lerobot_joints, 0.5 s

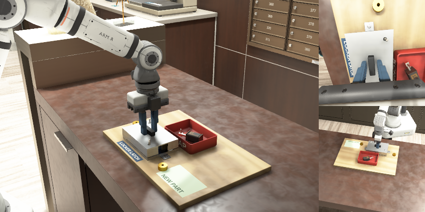R joints 31 18 104 0 59 -98, 481 -255 67, 0 0 -100, 92 -40 0, 24. Torso joints 370. Camera -272 -832 560, 74 53 -40, 57 -82 -2
{"j1.pos": 31.1, "j2.pos": 17.6, "j3.pos": 103.9, "j4.pos": -0.2, "j5.pos": 58.7, "j6.pos": -97.7, "grip.pos": 22, "t1.pos": 370.1}

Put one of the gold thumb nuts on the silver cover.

{"j1.pos": 29.6, "j2.pos": 16.5, "j3.pos": 101.7, "j4.pos": -0.2, "j5.pos": 61.9, "j6.pos": -96.2, "grip.pos": 22, "t1.pos": 370.1}
